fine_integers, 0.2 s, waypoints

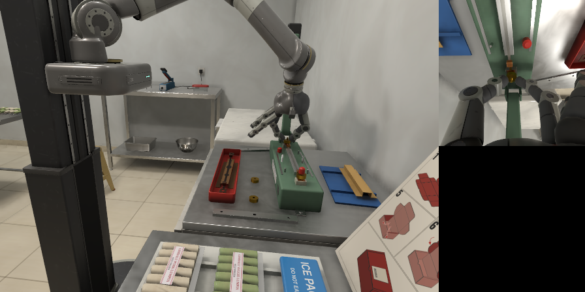R 645 152 104, 4 31 -95, -99 14 0, 13, tips 0 -19 176, 30 124 157, 0 17 178, -30 125 157. Base. Camera 499 -794 366, -10 94 -32, 99 11 3
64465,15157,10419,-18978,21784,3036,1317,0,-1942,17584,3034,12446,15698,0,1706,17773,-3034,12491,15668,0,0,0

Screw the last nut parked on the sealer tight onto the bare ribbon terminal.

64330,15227,10107,-13097,25363,2101,1326,0,-1953,17560,3034,12469,15677,0,1725,17810,-3034,12498,15661,-2,0,1
